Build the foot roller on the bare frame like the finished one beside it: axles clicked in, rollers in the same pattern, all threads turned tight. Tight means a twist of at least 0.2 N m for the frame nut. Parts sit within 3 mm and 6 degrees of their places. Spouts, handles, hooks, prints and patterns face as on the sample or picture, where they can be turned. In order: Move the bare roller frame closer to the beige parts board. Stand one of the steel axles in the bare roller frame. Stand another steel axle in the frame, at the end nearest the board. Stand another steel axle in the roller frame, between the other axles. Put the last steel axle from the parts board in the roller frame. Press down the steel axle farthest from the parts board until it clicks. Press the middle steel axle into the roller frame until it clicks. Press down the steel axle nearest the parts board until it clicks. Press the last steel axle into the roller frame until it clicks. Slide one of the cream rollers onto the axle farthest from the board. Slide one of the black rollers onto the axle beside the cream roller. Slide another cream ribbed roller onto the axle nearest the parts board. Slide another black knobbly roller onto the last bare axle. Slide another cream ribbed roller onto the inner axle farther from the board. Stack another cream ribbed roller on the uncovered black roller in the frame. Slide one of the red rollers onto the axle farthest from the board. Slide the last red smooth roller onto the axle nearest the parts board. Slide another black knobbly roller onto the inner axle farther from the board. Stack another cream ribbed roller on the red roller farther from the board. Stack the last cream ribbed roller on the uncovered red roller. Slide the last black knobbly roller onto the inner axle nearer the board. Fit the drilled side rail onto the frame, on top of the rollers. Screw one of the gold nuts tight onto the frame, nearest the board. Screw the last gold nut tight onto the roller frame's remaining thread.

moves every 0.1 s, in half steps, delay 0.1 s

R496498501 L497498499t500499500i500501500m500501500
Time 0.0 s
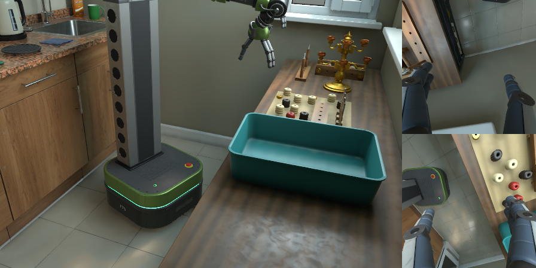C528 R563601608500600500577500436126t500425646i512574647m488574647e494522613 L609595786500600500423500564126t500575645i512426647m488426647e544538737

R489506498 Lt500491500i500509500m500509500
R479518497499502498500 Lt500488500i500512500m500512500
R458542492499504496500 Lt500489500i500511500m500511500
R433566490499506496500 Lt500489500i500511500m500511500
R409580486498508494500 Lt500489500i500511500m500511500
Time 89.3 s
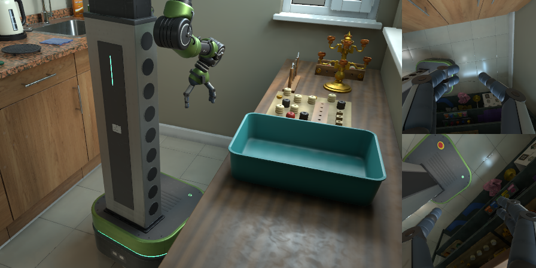C528 R507650610505600504589493545099t500441645i512557647m488557647e484563543 L429609743487599506561503580034t500526645i512474646m488475647e413578644

R525534565502520499500t500513497i500487497m500487497 L566526473514584532500t500499500i500501500m500501500
R524532568502520499500t500512493i500488493m500488493 L566526473516586530500t500496499i500503499m500503499
R526530567502520499500t500513486i500487486m500487486 L566526473516586530500t500498500i500503500m500502500
R525528570503522498500t500512487i500488487m500488487 L568528472516586528500t500497500i500502500m500502500
R525526570502522499500t500511491i500489491m500489491 L568528469518586527500t500501501i500501501
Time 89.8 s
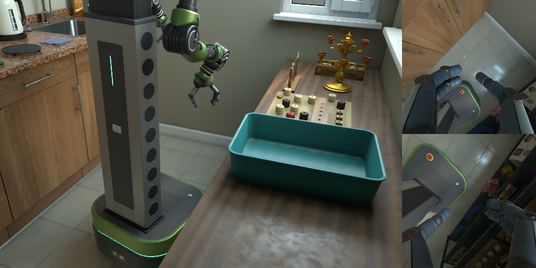C528 R513658624507600504595492531060t500461639i512537639m488537639e490570554 L443614738475592530594516530024t500520645i512479646m488480646e409577638

R525524570502524499500t500511496i500490496m500490496 L567530467519586525500t500498500i500501500m500502500
R527522569502524499500t500510499i500490499m500490499 L567530467520586523500t500501500m500500501
R528518570502524499500t500503498i500498499m500498499 L566530465522586522500t500501500m500499500
R529516572503524501500t500510495i500493497m500493497 L568530464522586522500m500499500
R529514572501524502500t500505500i500495500m500495500 L566530463523586520500
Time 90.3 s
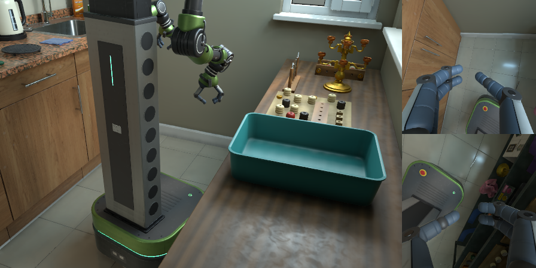C528 R519663639509600504599490514030t500476629i512523630m488523630e496575567 L458620732486582556590534473023t500520645i512480646m488480647e404576633

R529512572501524502500t500503502i500496501m500496501 L569530463524586518500
R531510571501526502500t500499501i500500501m500500501 L570532460524586515500
R531508571501526502500t500509495i500493497m500493497 L571532459526588514500
R532504570501526502500t500501500i500500501m500500501 L570532458528588513500
R533502571501526504500t500504499i500497499m500497499 L570534458527588511500
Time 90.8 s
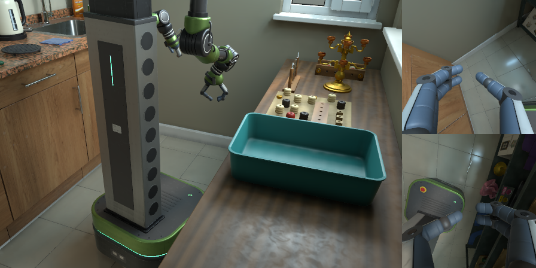C528 R525666654508600503600492496019t500482628i512518630m488518630e502578580 L473627724517569570554553434024t500521645i512480646m488480647e399575631

R535498570501528504500t500496503i500502502m500502502 L571534455527586508500
R535498570501528504500 L571534455529588507500
R537494569501528504500 L573534454529588504500
R538492568501528504500 L573534454529588504500
R540490567501530504500 L574534453530588502500
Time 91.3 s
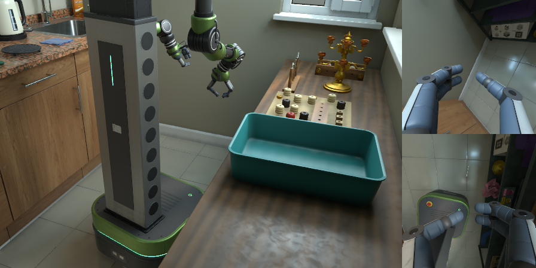C528 R533666669506600501597495476018t500482629i512517631m488517631e509578594 L489634714556557560503571429024t500521645i512480646m488480647e398576632

R540488567501530504500 L573534451529588500500
R542484566501530504500 L573536451529588497500
R541482561501528504500 L572534449529588497500
R538482554501526504500 L572534449530588494500
R531486542501520504500 L572532449530588494500
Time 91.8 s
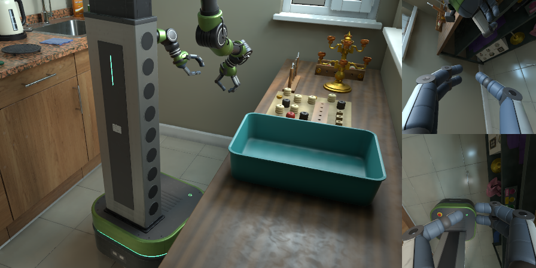C528 R542664684502600500589498455019t500482629i512517631m488517631e516576606 L506642703585547525466584457024t500521645i512480646m488480647e404577639

R519490525 L570534450527588494500
R508494509501506502500 L569532449526588492500
R501496502 L566532448524586493500
L563528450522582493500
L550522459516566494500
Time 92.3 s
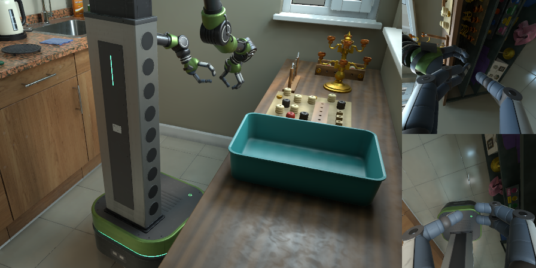C528 R547662689500600500585500447019t500482629i512517631m488517631e520574611 L521649691588542477457590501024t500521645i512480646m488480647e418578652

L535516469511548495500
L517508482506526498500
hold
hold
hold
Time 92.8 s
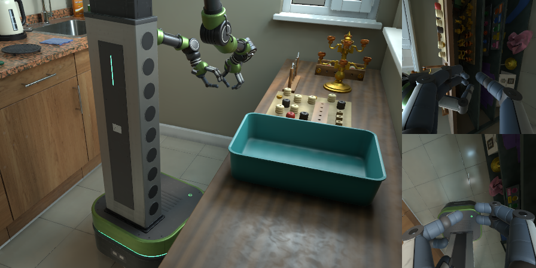C528 R546662689500600500585500447019t500482629i512517631m488517631e520574611 L528653685577542452464591522024t500521645i512480646m488480647e429576660

L500498500500500500500
hold
hold
L497500499
R497498499
